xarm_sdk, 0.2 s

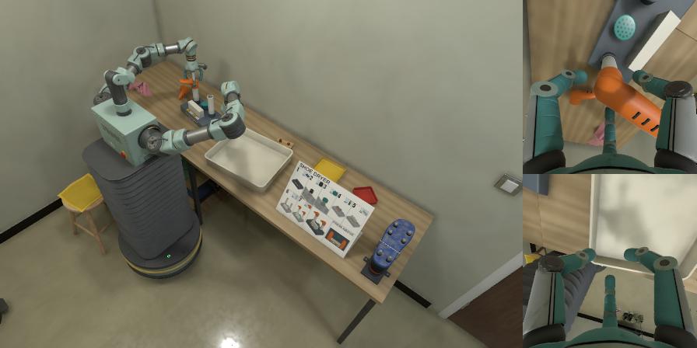R 452 -252 276, 7 14 -99, -25 -96 -16, 48, tips 0 -32 147, 28 16 146, -28 16 146. L 638 247 221, -1 -3 -100, -61 -80 3, 73, tips 0 45 147, 38 -23 147, -39 -22 147. Base. Camera -509 -1236 1429, 52 40 -75, 65 -76 5
right.set_servo_cartesian([451.7, -251.7, 275.6, -171.0, -1.7, -14.7])
right.set_gripper_position(287)
right.move_thumb(0.0, -32.0, 146.6)
right.move_index(27.6, 16.1, 146.3)
right.move_middle(-27.6, 16.4, 146.5)
left.set_servo_cartesian([638.2, 247.3, 220.6, 178.4, -0.5, -37.3])
left.set_gripper_position(439)
left.move_thumb(0.0, 44.6, 146.6)
left.move_index(38.5, -22.8, 146.5)
left.move_middle(-38.7, -22.5, 146.9)
base.move(0.0, 0.0, 0.0)

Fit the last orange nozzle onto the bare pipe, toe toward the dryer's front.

right.set_servo_cartesian([451.8, -251.7, 275.6, -171.0, -1.7, -14.7])
right.move_thumb(0.0, -32.1, 146.5)
right.move_index(28.1, 16.5, 146.5)
right.move_middle(-27.6, 16.2, 146.5)
left.set_servo_cartesian([638.1, 247.1, 253.9, 178.4, -0.5, -37.3])
left.set_gripper_position(443)
left.move_thumb(0.0, 44.8, 146.7)
left.move_index(39.3, -23.2, 147.2)
left.move_middle(-38.7, -22.3, 147.0)
base.move(0.1, 0.0, 0.0)
